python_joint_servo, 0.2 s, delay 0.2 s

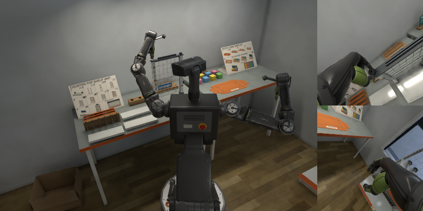R joints 143 113 -97 115 67 -99 21, 290 -581 1006, 7 -5 -100, 86 -50 8, 42, tips 15 18 124, 24 75 125, 6 75 125, -10 40 66, -21 39 59. L joints 124 32 -85 51 73 -99 39, 594 317 1209, 0 -1 -100, -90 -43 0, 9, tips 16 -30 124, 15 -64 125, 6 -45 63, -11 -43 56, -22 -42 51. Torso joints 311. Base. Camera -1066 41 1798, 84 13 -53, 11 -99 -7
right.servo_j([2.489, 1.981, -1.689, 1.999, 1.177, -1.725, 0.372])
right.gripper.move(0.042)
right.move_thumb(0.015, 0.018, 0.124)
right.move_index(0.024, 0.075, 0.125)
right.move_middle(0.006, 0.075, 0.125)
right.move_ring(-0.010, 0.040, 0.066)
right.move_little(-0.021, 0.039, 0.059)
left.servo_j([2.173, 0.553, -1.480, 0.896, 1.276, -1.724, 0.683])
left.gripper.move(0.009)
left.move_thumb(0.016, -0.030, 0.124)
left.move_index(0.015, -0.064, 0.125)
left.move_middle(0.006, -0.045, 0.063)
left.move_ring(-0.011, -0.043, 0.056)
left.move_little(-0.022, -0.042, 0.051)
torso.move(0.311)
base.move(0.000, 0.000, 0.000)

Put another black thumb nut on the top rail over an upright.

right.move_middle(0.006, 0.076, 0.125)
right.move_little(-0.021, 0.040, 0.059)
left.servo_j([2.154, 0.569, -1.479, 0.931, 1.272, -1.717, 0.691])
left.gripper.move(0.000)
left.move_thumb(0.016, -0.041, 0.121)
left.move_index(0.017, -0.053, 0.122)
left.move_ring(-0.011, -0.043, 0.055)
left.move_little(-0.021, -0.041, 0.051)
